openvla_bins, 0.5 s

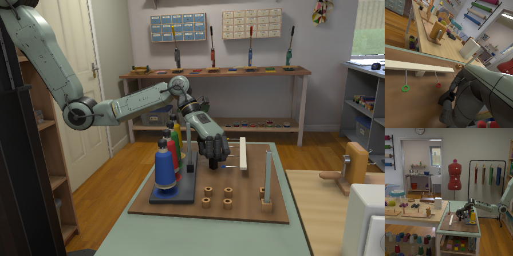R 67 105 894, 7 96 27, 61 17 -78, 15, tips 22 33 129, 23 80 130, 8 53 89, -14 49 80. Camera 1282, -4 -95 -31

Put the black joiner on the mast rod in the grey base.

128 128 128 128 128 128 14 128 130 128 129 123 128 128 128 128 128 128 128
